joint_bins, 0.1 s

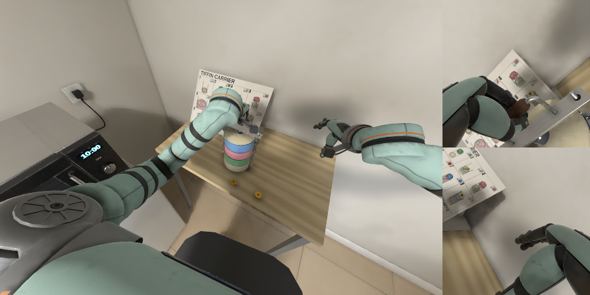R joints 57 62 -48 126 62 -86 88, 495 -155 252, 30 7 -95, 93 20 31, 81, tips 12 -10 103, 20 89 104, 6 89 105. L joints 44 20 -23 119 55 -127 82, 504 102 245, 25 -1 -97, -96 6 -25, 0, tips 13 -37 102, 18 -44 104, 4 -43 103. Torso joints 354. Base. Head 20 47. Camera 84 26 592, 61 23 -75, 34 -94 -1

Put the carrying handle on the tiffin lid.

128 128 128 128 129 128 128 255 128 128 128 128 128 128 128 128 128 136 143 116 129 136 135 141 0 128 128 128 128 128 128 128 128 128 127 128 128 128 128 128
